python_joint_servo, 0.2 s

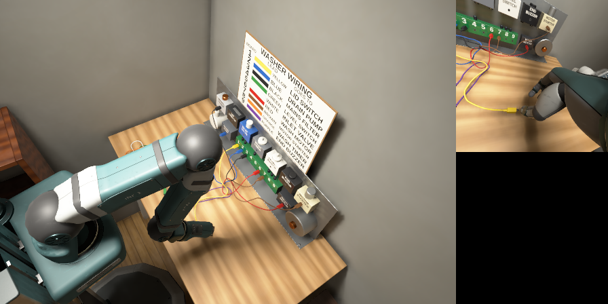R joints 22 63 142 -66 27, 381 -101 93, 21 21 -95, 72 -69 1, 15, tips 15 26 124, 15 68 125, 7 43 74. Torso joints 860. Base. Camera 110 -425 1134, 44 40 -80, 73 -68 7
arm.servo_j([0.389, 1.106, 2.483, -1.158, 0.475])
arm.gripper.move(0.015)
arm.move_thumb(0.015, 0.026, 0.124)
arm.move_index(0.015, 0.068, 0.125)
arm.move_middle(0.007, 0.043, 0.074)
torso.move(0.860)
base.move(0.000, 0.000, 0.000)

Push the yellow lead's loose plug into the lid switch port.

arm.servo_j([0.341, 1.131, 2.426, -1.100, 0.278])
arm.move_index(0.015, 0.067, 0.125)
base.move(0.000, 0.000, -0.001)
